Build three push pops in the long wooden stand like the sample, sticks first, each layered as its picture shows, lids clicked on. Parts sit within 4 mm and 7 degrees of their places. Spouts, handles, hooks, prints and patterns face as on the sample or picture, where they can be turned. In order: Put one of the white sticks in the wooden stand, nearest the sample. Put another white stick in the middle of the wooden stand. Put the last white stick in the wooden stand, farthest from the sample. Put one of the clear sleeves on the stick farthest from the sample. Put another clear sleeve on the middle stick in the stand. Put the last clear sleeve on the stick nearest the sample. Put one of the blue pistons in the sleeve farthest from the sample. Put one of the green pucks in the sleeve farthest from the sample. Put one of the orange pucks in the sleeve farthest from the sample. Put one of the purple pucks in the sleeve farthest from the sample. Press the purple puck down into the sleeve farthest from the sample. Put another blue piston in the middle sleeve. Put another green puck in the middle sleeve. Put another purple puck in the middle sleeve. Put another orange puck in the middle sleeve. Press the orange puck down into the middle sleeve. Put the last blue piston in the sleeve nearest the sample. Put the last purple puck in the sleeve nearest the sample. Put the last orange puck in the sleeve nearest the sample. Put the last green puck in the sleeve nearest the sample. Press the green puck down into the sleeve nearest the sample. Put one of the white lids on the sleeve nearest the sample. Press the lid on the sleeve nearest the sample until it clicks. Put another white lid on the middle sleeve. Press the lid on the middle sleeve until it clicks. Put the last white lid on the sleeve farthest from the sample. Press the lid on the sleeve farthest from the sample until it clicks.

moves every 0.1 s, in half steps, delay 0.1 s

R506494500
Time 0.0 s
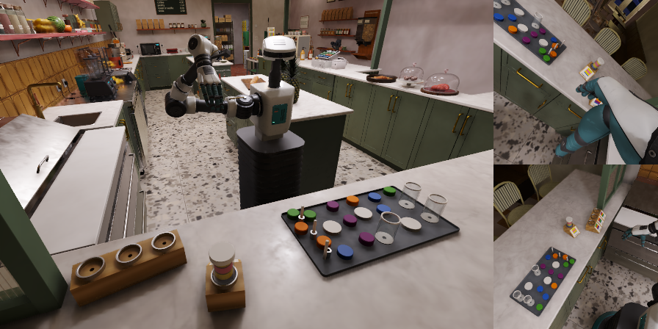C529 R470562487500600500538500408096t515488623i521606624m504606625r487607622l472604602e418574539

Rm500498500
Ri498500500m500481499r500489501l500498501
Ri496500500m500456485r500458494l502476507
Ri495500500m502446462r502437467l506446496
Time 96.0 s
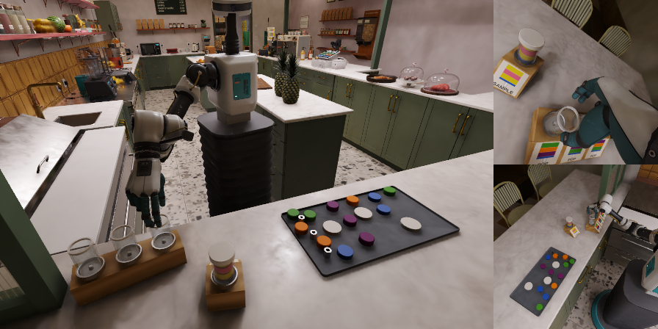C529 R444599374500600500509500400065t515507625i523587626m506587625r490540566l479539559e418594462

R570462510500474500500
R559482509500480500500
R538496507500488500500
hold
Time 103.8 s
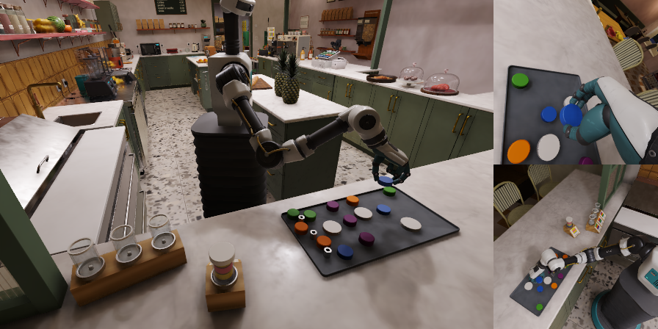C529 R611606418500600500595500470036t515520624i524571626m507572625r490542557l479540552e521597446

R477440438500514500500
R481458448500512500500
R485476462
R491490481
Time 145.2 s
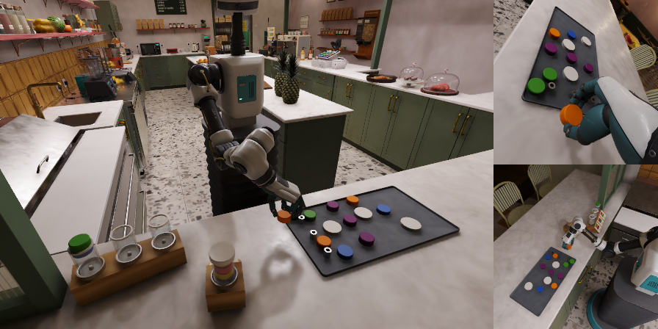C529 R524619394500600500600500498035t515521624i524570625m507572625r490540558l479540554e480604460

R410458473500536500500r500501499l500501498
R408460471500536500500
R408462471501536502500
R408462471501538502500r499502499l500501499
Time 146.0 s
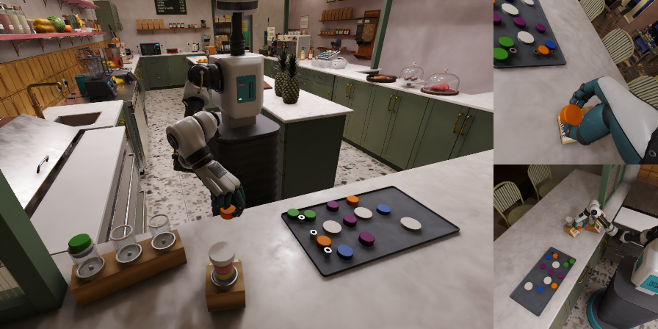C529 R484603381500600501584500446035t515521624i524570625m507572625r490543556l478542551e443602452

R408470471498536501500
R407470470500538500500
R407472470500536500500
R404472470498536501500
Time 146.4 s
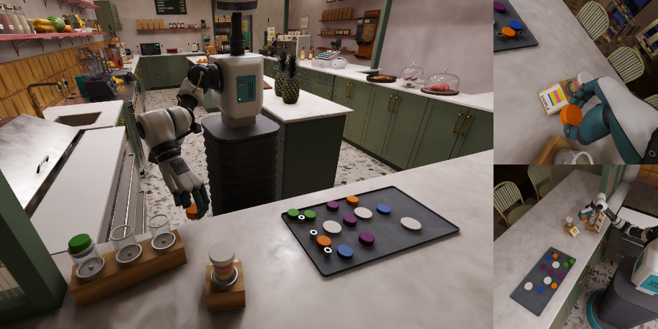C529 R464597374500600500566500425035t515521624i524570625m507572625r490543556l478542551e424595452

R403474471498536501500
R401476470500536500500
R401476470500536500500
R400478468500536500500
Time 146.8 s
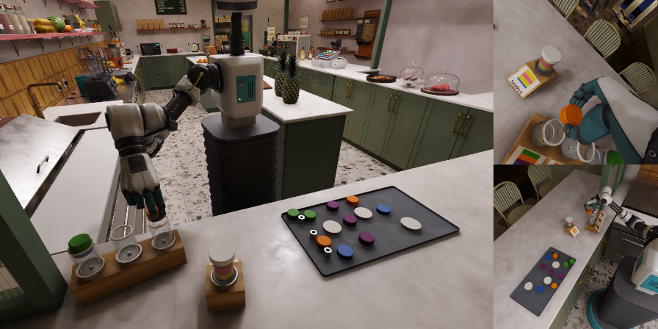C529 R442593367500600500543500410035t515521624i524570625m507572625r490543556l478542551e410586453

R400482468498534501500
R400488468498534501500t502516496m499492498
R404496470498530501500
R408502471498526501500
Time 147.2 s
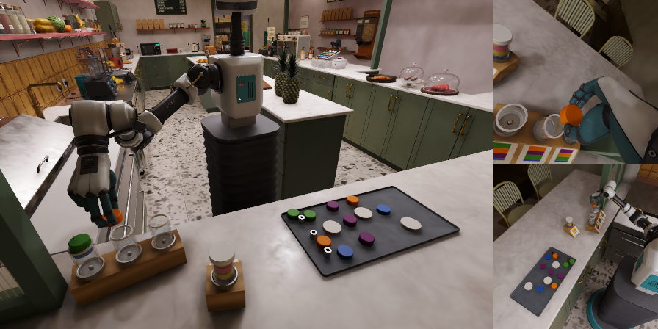C529 R420590359501600500518500402035t515521624i524570625m506572625r490543556l478542551e403578454

R428508478500518503500
R449514484500510503500
R476508494
hold
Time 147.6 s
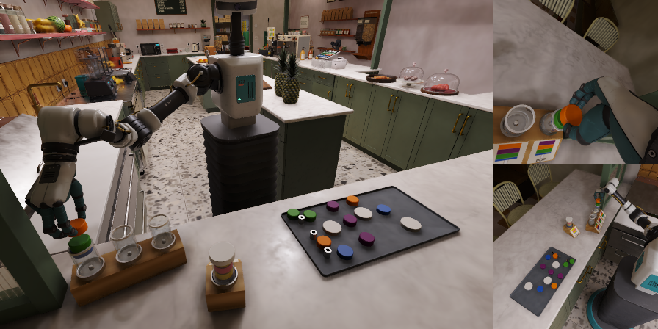C529 R403592354500600500504500400035t516521624i524570625m506572625r490543556l478542551e403576452

R501496504
hold
R503500503t502521495i499489498m500490497l501500501
R504510502t503533489i498483495m500484494r500500501l501499501
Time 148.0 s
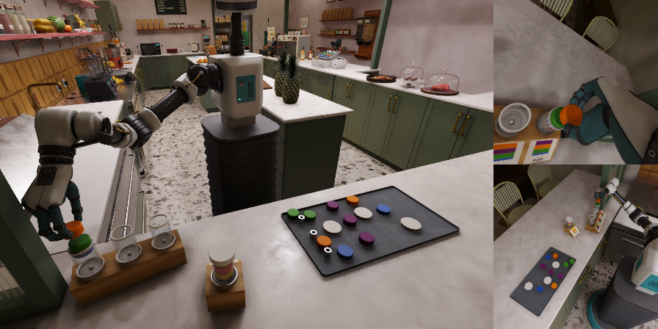C529 R402592354500600500504500400035t516521624i524570625m506572625r490543556l478542551e403575452

R507520499t504539485i497479494m500481493
R506522500t504540484i497478493m500480492
R504518502t504540484r500500499
R503516503
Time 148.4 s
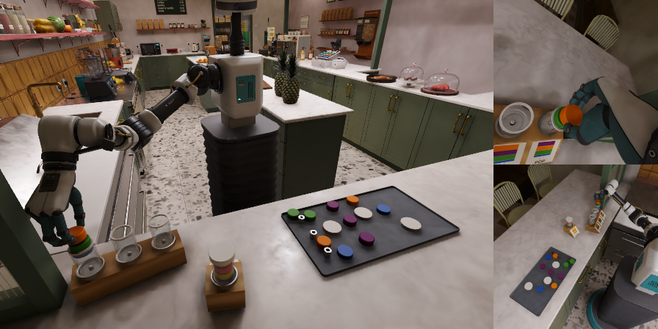C529 R403596353500600500504500400033t516522624i524570625m506571625r490543557l478541551e404577453

R502522506l500501499
R501530504
R501532502
R503522503502500499500
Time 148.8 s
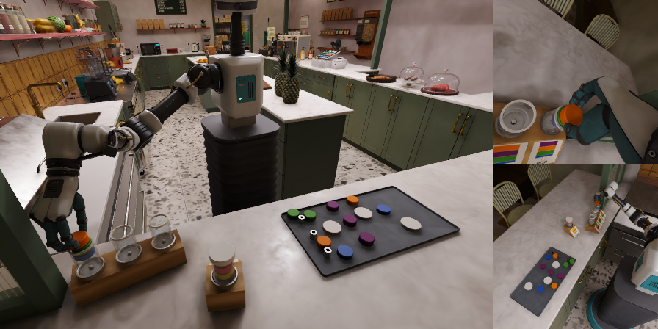C529 R403601353499600500504500400033t515522624i524570625m506572625r490543556l478542551e403579454

R503510503
hold
hold
Rt503531490i498484496m499485495
Rt501511498i499494499m500495499
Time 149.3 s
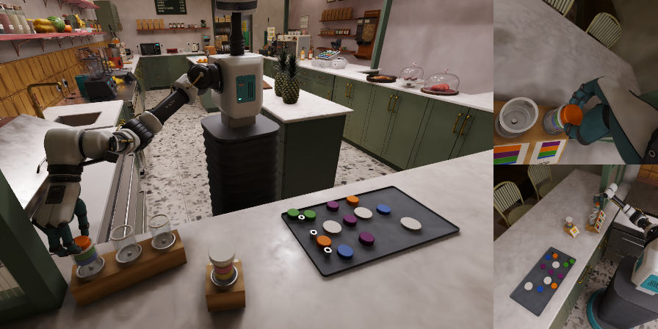C529 R403604353500600500504500400033t515522624i524570625m506571625r490543556l478542551e403579454

Rt500499500i500501500m500501500
Rt500497500i500503500m500503500
Rt500496500i500505500m500504500
Rt500489500i499511500m500511500r500500503l500498503
Rt500491500i499508500m500513501r500499504l500499503
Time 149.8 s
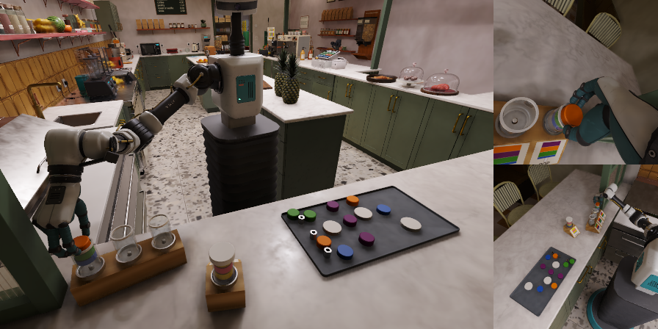C529 R403604353500600500504500400042t515518624i524575625m506575624r490543556l478542551e403580454

Rt500496500m500509501r500498507l501498506
R503492503m500499500r500499504l500499504
R503474503m500496500r500501503l500500503
R504456505m500496500r500500502l500500502
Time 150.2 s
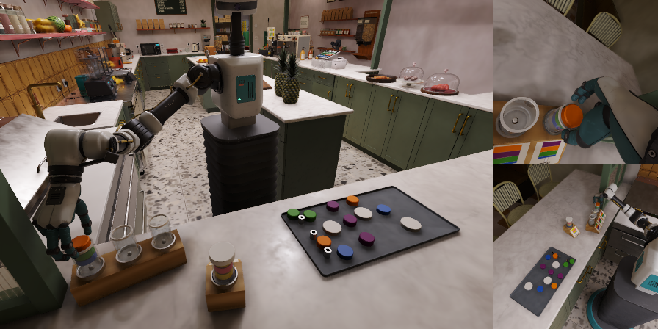C529 R403604353500600500504500400056t515512624i524581625m506584625r490541563l478540557e403580454

R517448504r500500502
R535452507
R560462508r500499501l501500501
R576472511r500499501
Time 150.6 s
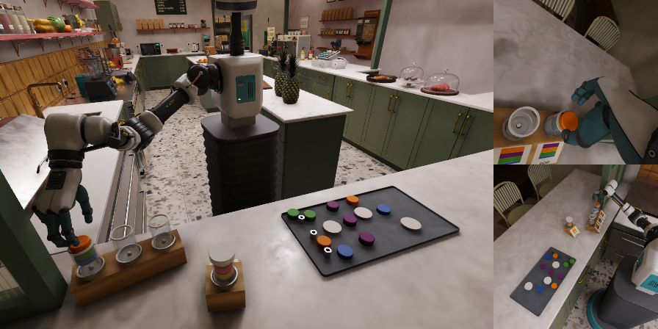C529 R408594354500600500504500400055t515512624i524581625m506581625r490541565l478540558e405578452

R572488509r500499501
R552500508l500499501
R528504505
hold
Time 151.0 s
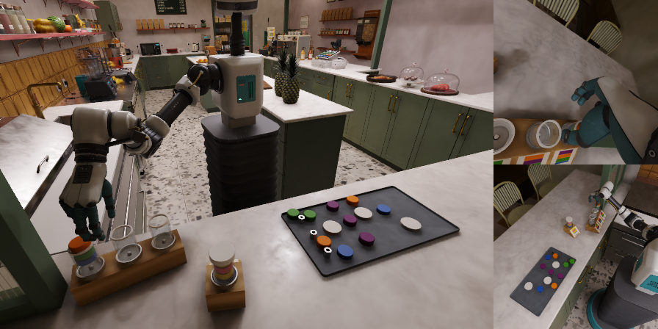C529 R421593355500600500504500400055t515512624i524581625m506581625r490540566l479539560e412583449

hold
hold
hold
B500500506
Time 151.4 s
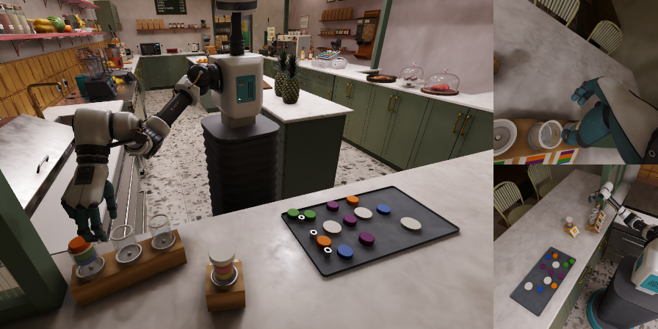C529 R421593355500600500504500400055t515512624i524581625m506581625r490540566l478539560e413583449

B500500518
R503496503 B500500531
B500500542
B500500551
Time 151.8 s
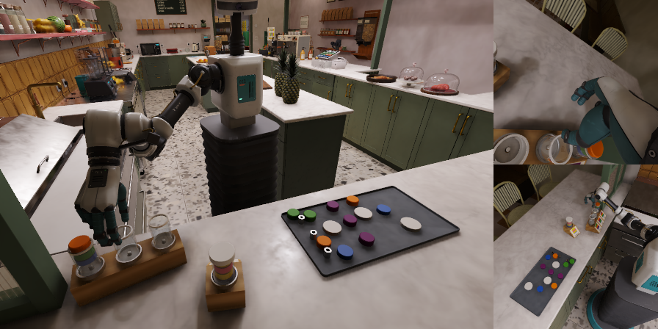C529 R433593351500600500511500401055t515512624i524581625m506581625r490540566l478539560e417583445

B500500561
B500500568
B500500572
B500500577
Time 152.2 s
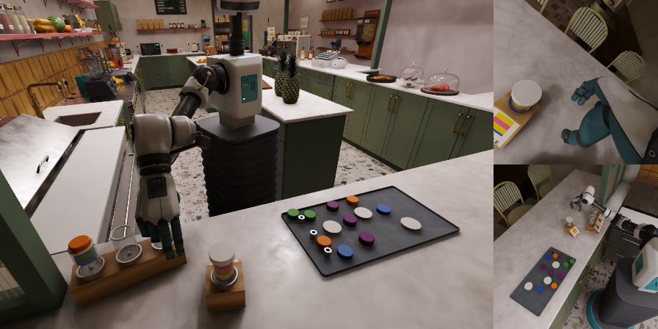C529 R468593343500600500529500404055t515512624i524581625m506581625r490540566l478539560e433583433

B500500576
B500500575
B500500571
B500500565
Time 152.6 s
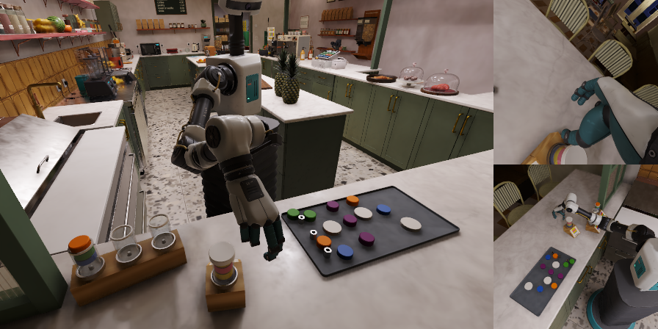C529 R512593342500600500550500414055t515512624i524581625m506581625r490540566l478539560e457583422

B500500557
B500500548
B500500536
B500500526
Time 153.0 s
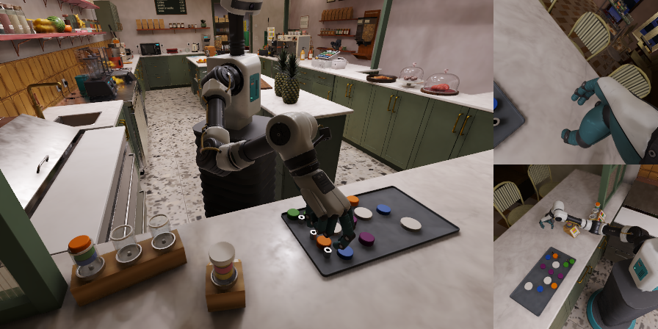C529 R540593347500600500563500422055t515512624i524581625m506581625r490540566l478539560e477583417

B500500513
hold
hold
R512508516 B500500500
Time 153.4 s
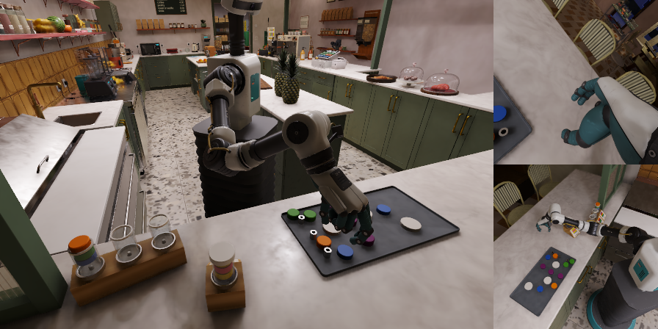C529 R549593349500600500566500425055t515512624i524581625m506581625r490540566l478539560e483583417

R528522532
R544538547
R554546556
R560552562
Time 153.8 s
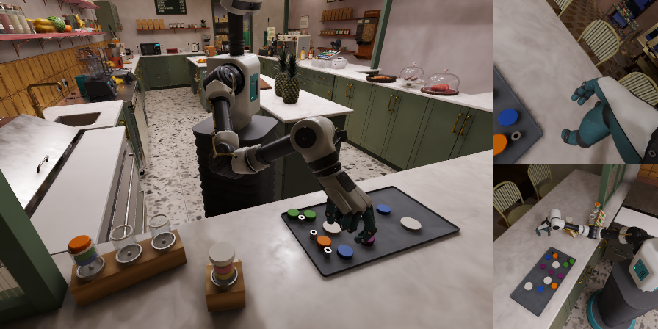C529 R555598355500600500567500425055t515512624i524581625m506581625r490540566l478539560e486588420

R560554562500498500500
R560554562
R557552562
R558554563500498500500
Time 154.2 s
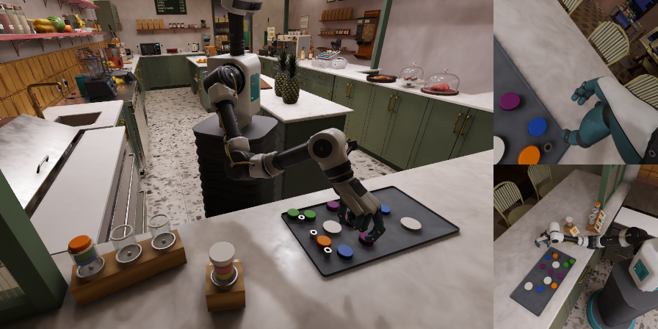C529 R569611369500600500567500426055t515512624i524581625m506581625r490540566l478539560e497599431

R560554562
R558552560
R557546559499498498500
R545536548
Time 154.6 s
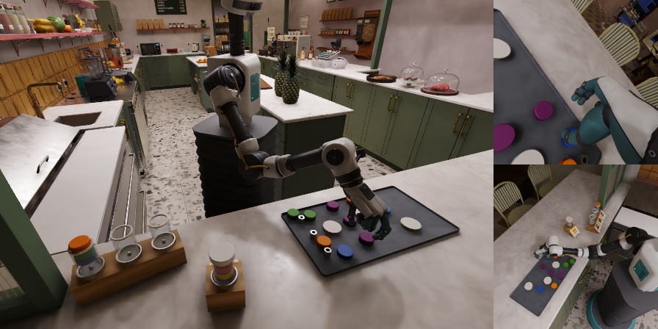C529 R582624382500600500568500427055t515512624i524581625m506581625r490540566l478539560e507606444

R530524535
R514510519
hold
hold
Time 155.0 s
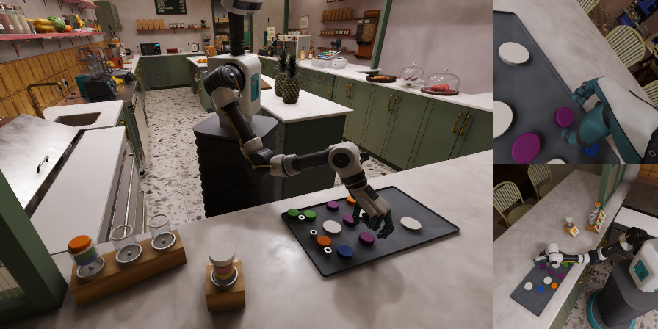C529 R588629387500600500568500427055t515512624i524581625m506581625r490540566l478539560e513608452

R500516500
R500536500
R500546500
R498538501
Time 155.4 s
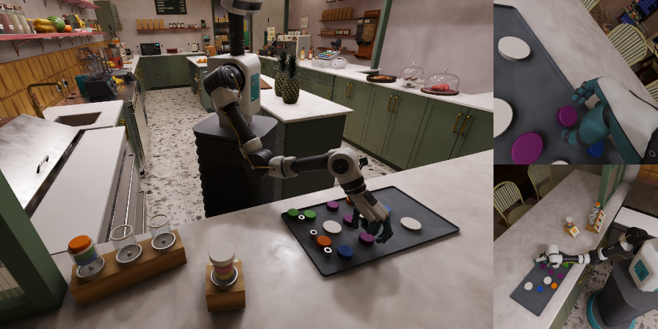C529 R588634387500600500568500427055t515512624i524581625m506581625r490540566l478539560e512609452

R497522503
hold
R500496503
hold
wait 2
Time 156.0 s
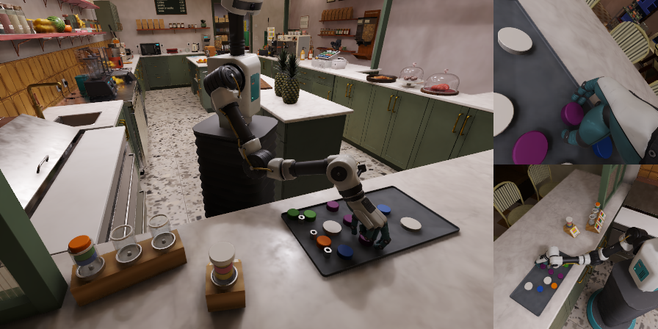C529 R588639387500600500568500427055t515512624i524581625m506581625r490540566l478539560e511610453

Rt500505500i500495500m500495500
hold
Rt500505500i500495500m500495500
Rt500504500i500495500m500495500
Rt500504500i500495500m500495500
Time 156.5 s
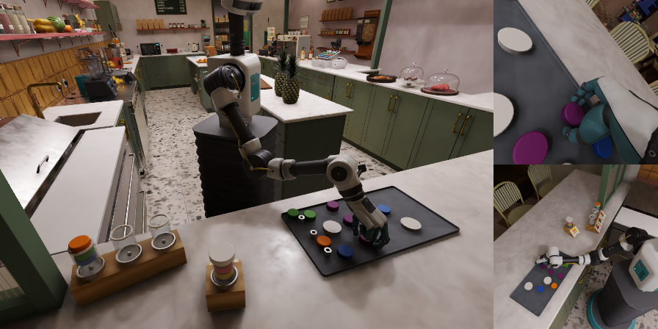C529 R588639387500600500568500427044t515517624i524576626m506576625r490540566l478539560e511610453

Rt500504500i500495500m500495500
Rt500504500i500495500m500495500
Rt500501500i500499500m500499500
Rt500507499i500497499m500497499r500500499l501500499
Rt501514497i499494498m500495497r500500497l501500497
